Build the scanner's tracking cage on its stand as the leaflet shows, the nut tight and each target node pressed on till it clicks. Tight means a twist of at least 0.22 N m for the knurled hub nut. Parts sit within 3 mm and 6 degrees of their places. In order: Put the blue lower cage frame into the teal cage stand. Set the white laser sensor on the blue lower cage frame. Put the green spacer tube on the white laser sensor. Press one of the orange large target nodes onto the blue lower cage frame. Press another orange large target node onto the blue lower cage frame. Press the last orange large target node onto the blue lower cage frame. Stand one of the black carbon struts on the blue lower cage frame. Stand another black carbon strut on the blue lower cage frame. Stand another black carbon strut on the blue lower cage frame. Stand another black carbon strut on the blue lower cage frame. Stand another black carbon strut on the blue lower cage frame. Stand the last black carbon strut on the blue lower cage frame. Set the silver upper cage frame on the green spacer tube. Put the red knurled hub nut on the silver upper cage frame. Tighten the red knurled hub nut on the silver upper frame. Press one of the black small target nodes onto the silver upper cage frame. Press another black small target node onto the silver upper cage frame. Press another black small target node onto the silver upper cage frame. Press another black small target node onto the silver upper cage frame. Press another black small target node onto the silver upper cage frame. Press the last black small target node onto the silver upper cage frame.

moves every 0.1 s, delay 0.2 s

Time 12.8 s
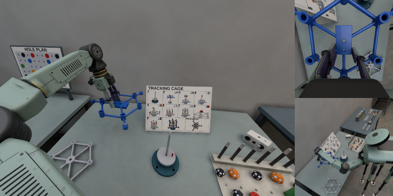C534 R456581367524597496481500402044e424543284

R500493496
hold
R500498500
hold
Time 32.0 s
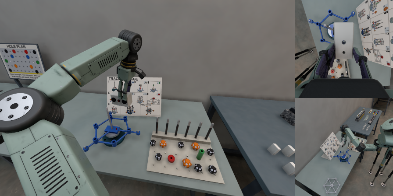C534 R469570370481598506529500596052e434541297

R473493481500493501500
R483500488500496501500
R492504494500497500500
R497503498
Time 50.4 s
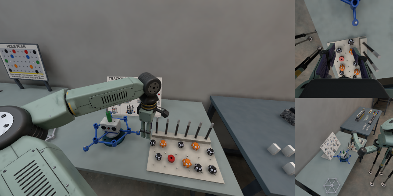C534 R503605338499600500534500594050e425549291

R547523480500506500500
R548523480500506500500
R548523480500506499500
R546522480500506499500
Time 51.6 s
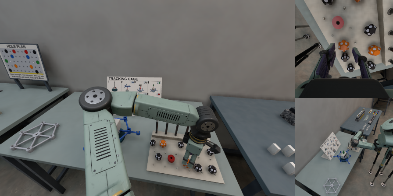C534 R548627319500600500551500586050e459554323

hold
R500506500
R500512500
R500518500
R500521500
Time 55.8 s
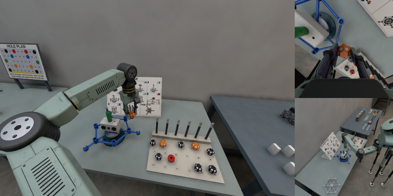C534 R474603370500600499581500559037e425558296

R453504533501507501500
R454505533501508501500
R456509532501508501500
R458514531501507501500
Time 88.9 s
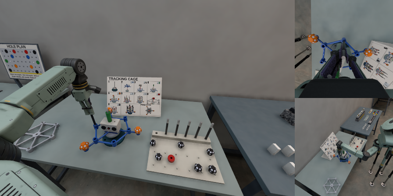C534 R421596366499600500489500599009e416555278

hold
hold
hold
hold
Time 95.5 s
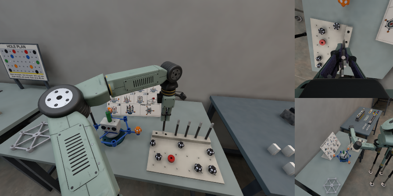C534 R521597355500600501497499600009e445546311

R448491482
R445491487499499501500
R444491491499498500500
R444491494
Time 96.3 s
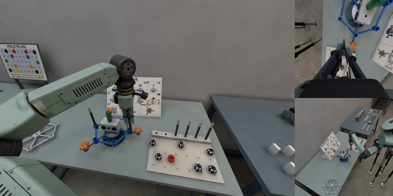C534 R476588342500600501494499600009e418549279

R444492499e494492468
R443494499500499501500e496491471
R446496499500498501500
R452501500
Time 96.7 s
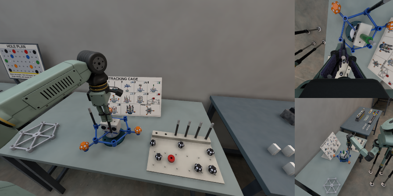C534 R451585342500600500491500600009e413550266

R459505500500499501500
R475508500
R488509500
R496506500
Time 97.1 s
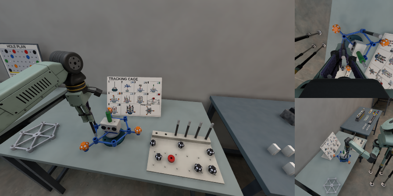C534 R432586341499600500489500599009e411552259

hold
hold
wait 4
R500503501
R500505501500500499500
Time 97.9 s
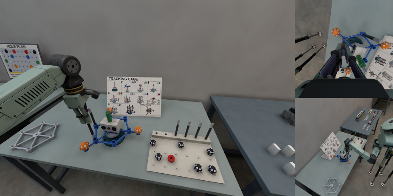C534 R430588341499600500490500599009e411553258

R500506500e500500498
R500506500e501495496
R501508500e502493496
R501509500e501495496
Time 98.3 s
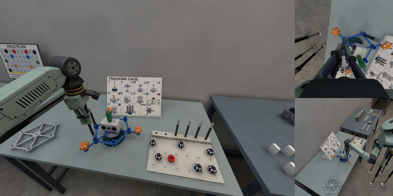C534 R430589342500600500490500599009e410554257

R500512500e500500497
R500512500
R500510500
R500505500
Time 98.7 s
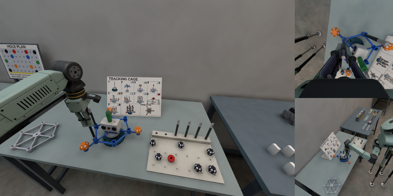C534 R430593342499600500489500599009e411552256

R500502500
hold
R500501501
hold
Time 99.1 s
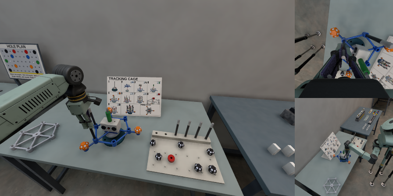C534 R430596342499600500490500599009e410553256

R500501500500500500517
R500501500
hold
hold
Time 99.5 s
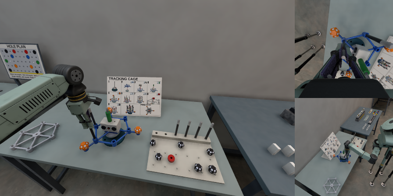C534 R430596342499600499489501599011e410553256

hold
hold
R500499500
R500492500
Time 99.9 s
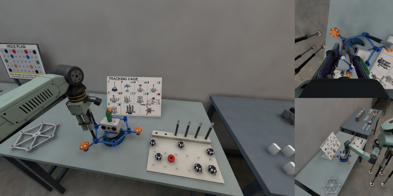C534 R430596342499600499489500599026e410553256

R500485500
R500478500
R502475500
R511481502
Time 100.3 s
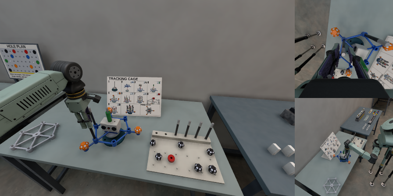C534 R430592342500600500489500599026e411552256

R522490503
R536497506
R547500507
R554502508500501499500
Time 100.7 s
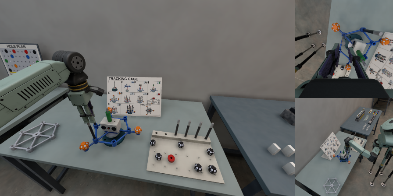C534 R437585343499600500489500599026e413547258

R555504507
R555506508500501500500
R556506508500502500500
R555506508e511504535
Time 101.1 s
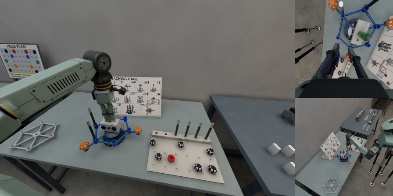C534 R460586346500600499490500600026e416544267

R555507508501501499500e513507538
R555508509501501499500
R556508508500502499500e522504540
R556508507e524510543
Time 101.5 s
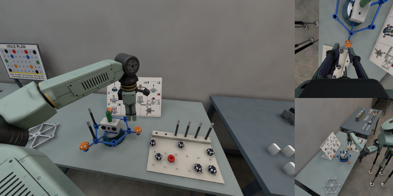C534 R484589350499600500492500600026e422544283

R555508508500501500500e527507540
R555508509501501500500
R555508508501502499500
R556508508
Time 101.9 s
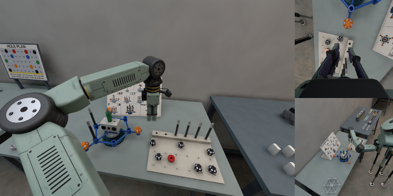C534 R508593353499600500495500600026e433546300

R553508508e537512534
R547507507501501500500e535516531
R539507506
R528504504
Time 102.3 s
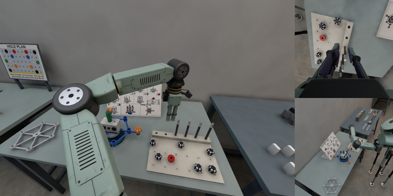C534 R531596356500600500496500600026e449547315

R517502502500501499500
R507501501
hold
hold
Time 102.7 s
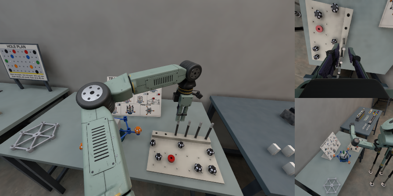C534 R542598358500600500498500600026e460549322

hold
hold
R500507501
R501515501
R501523501
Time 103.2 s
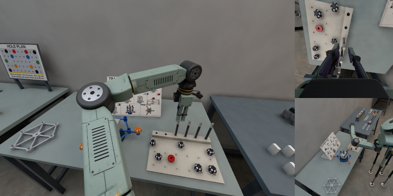C534 R542598358500600500498500600026e460549322

R500526500
R499521500
R500514499
R500507500
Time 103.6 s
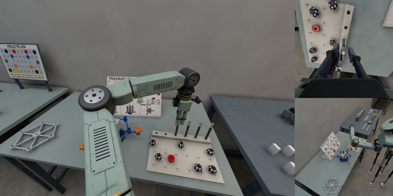C534 R542607358500600500498500600026e459553323

R500502500
hold
R500499500501500500474
hold
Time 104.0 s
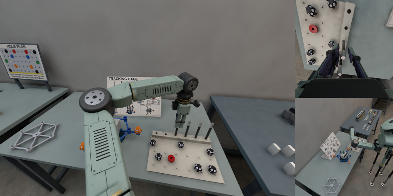C534 R542611358500600500498500600026e459555324

R500500500
hold
hold
hold
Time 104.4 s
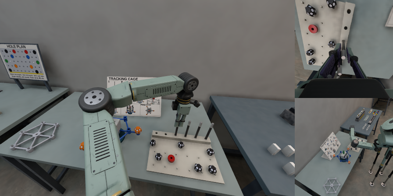C534 R542610358500600501498499600012e459555324

hold
hold
hold
hold
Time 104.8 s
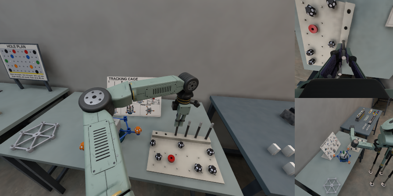C534 R542610358500600501498499600009e459555324

R500494500
R500487500
R499482500
R496481501
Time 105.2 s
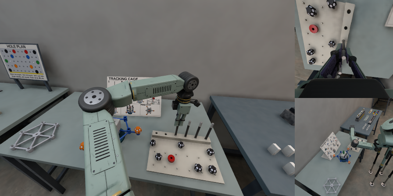C534 R542609358500600501498499600009e459554323

R485481504
R472482508
R460483511
R454485513499499500500
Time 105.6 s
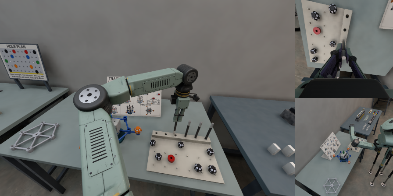C534 R538601359500600501498499600009e457551322

R450487514
R448488514500499501500
R448489514500499501500
R450489514500498501500
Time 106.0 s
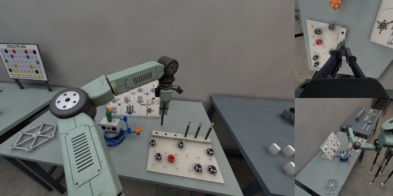C534 R518594365501600500497500600009e446550314

R450490514
R449490514500499501500
R448491514500499501500
R448491514500498501500
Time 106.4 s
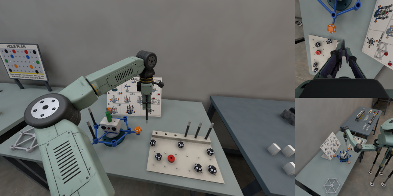C534 R496590371500600500495500600009e437550307

R448492514
R449492514500499501500
R448493514
R448495514501498501500
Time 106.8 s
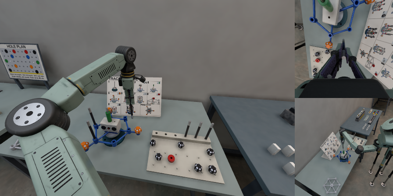C534 R473586377500600500493500600009e432551302

R450497514501498501500
R451499514
R457503513500499501500
R466506510
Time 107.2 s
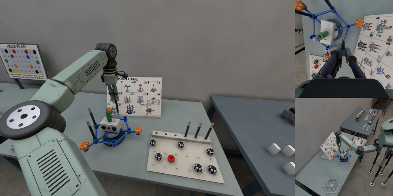C534 R450584383500600500491500600009e430551300

R478509506
R490509503
R497506501
R500502501
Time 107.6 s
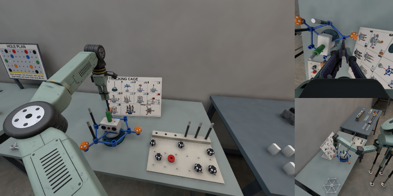C534 R437587386499600500490500599009e430553301

hold
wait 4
R500502499501499500500
R500505499
R500506499501500499500
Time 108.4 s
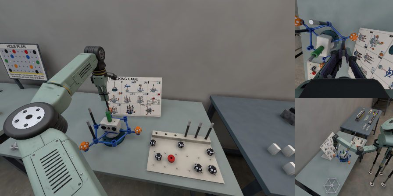C534 R437588387499600500490500599009e430554301

R500506500
R500507500500500500500
R500510500
R500512500
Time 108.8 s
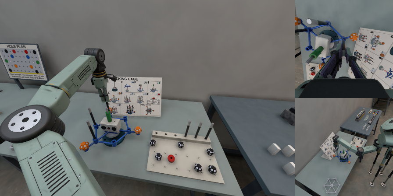C534 R437590386499600501489498599009e428555299

R500513500
R500510500
R500505500
R500502500
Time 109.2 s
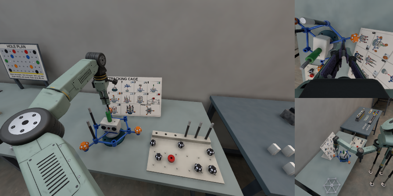C534 R437595386499600501489499599009e427557299

hold
hold
R500500500500500500517
hold
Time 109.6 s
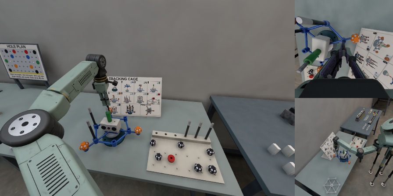C534 R437596386499600501489499599009e426558299

hold
hold
hold
hold
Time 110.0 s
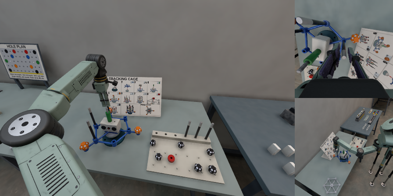C534 R437596386499600501489499599027e426558299

R500499500
R500493500
R500486500
R501478500
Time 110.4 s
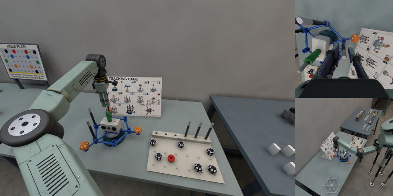C534 R437596386499600501489499599026e426558299

R502474500
R509481497
R520489494
R534496491
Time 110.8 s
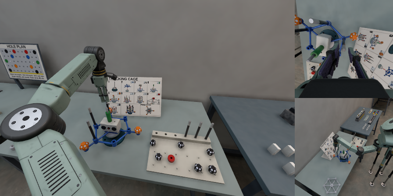C534 R438587386499600501489498599026e429554300

R545499489500501500500
R551502487
R553503486
R555504486499501499500
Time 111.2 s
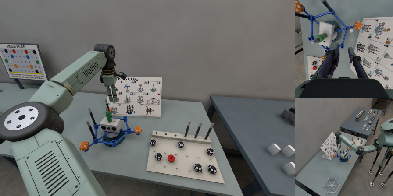C534 R454585382499600502490498599026e429552299

R553505487499502499500
R554506487
R554506486
R554506486500501499500
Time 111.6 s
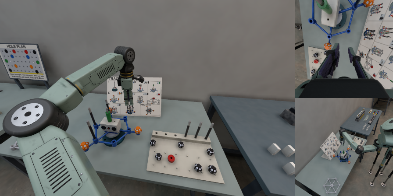C534 R477587376499600501492499600026e431551301

R553507486
R554507486499502500500
R554507487
R553507487500501499500
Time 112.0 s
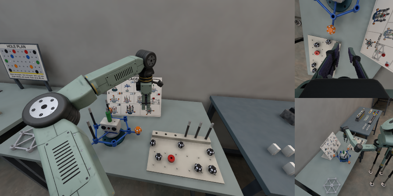C534 R500590370499600501493499600026e437550307

R553508486500501499500
R553508486500501499500
R552507487500501499500
R553507487500502499500
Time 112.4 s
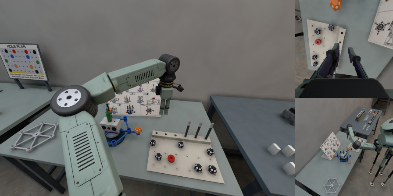C534 R524593364499600501495499600026e448548315

R553507487
R547507488
R538506490
R527504493500501499500
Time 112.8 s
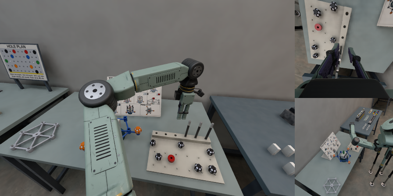C534 R546596359499600501497499600026e462547322

R517503495
R507501498
hold
R500500500
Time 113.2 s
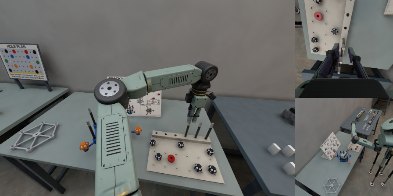C534 R556598356500600501497499600026e472548326

hold
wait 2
R500507500
R501515500
R501522500499500500500
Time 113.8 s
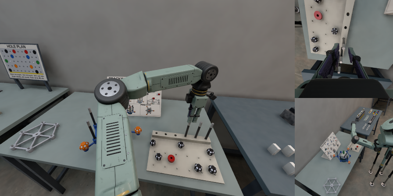C534 R557598356500600501497499600026e472548326

R500525500
R500522500
R500514500
R500506500
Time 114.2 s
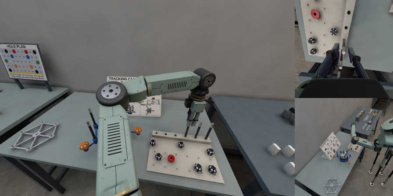C534 R557606356500600500497500600026e471552327

hold
hold
R500500500500500500474
hold
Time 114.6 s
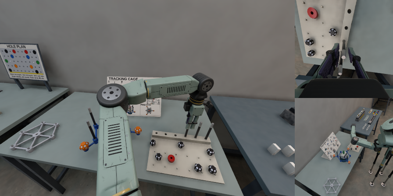C534 R557610356500600500497500600026e471553328

hold
hold
hold
hold
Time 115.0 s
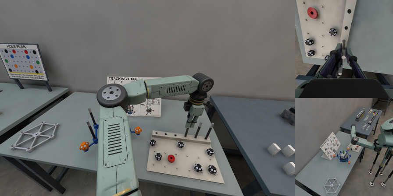C534 R557610356500600500497500600010e471553328

hold
hold
hold
hold
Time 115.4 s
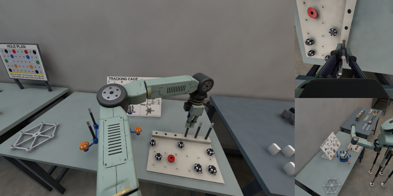C534 R557610356500600500497500600009e471553328

R500493500
R499487500
R498483499
R494482499
